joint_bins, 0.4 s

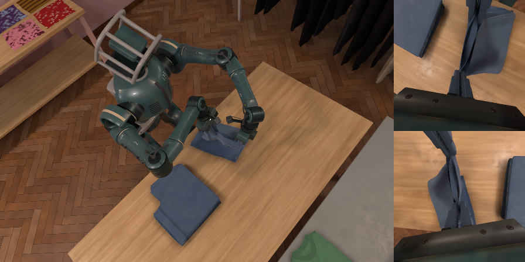R joints 103 19 -92 115 -98 88 -85, 403 -10 997, 34 1 -94, 2 -100 0, 7. L joints 106 5 -110 54 -49 84 43, 529 -13 998, -20 -22 -95, -1 98 -22, 3. Torso joints 365. Base. Camera 755 -526 2135, -33 37 -87, 87 48 -12

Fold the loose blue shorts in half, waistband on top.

127 131 127 131 126 126 129 17 127 126 127 127 127 127 129 0 128 128 128 128
